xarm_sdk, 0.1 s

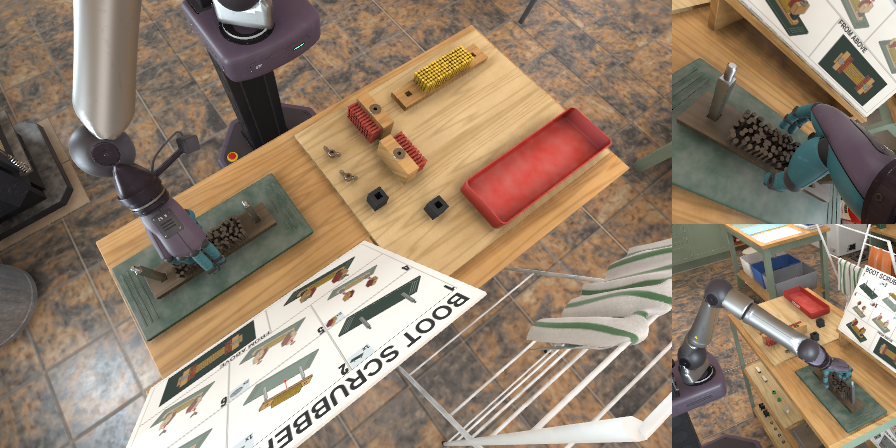R 512 -351 54, 0 1 -100, 100 1 0, 69, tips 15 4 124, 24 89 125, 6 89 125, -10 40 66, -22 39 60. Base. Camera 783 -242 660, -26 19 -95, 57 82 1
arm.set_servo_cartesian([511.7, -350.7, 53.9, -180.0, -0.3, 90.6])
arm.set_gripper_position(615)
arm.move_thumb(15.4, 4.3, 124.2)
arm.move_index(23.9, 88.6, 125.3)
arm.move_middle(6.0, 89.1, 125.3)
arm.move_ring(-10.2, 40.3, 65.7)
arm.move_little(-21.6, 39.2, 59.9)
base.move(0.0, 0.0, 0.0)

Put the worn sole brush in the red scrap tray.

arm.set_servo_cartesian([511.7, -350.3, 44.0, -180.0, -0.2, 90.6])
arm.set_gripper_position(524)
arm.move_thumb(15.4, 10.3, 124.3)
arm.move_index(23.9, 83.9, 125.2)
arm.move_middle(6.0, 84.1, 125.3)
arm.move_ring(-10.3, 40.2, 65.7)
arm.move_little(-21.3, 39.2, 60.0)
base.move(-0.2, 0.1, 0.0)
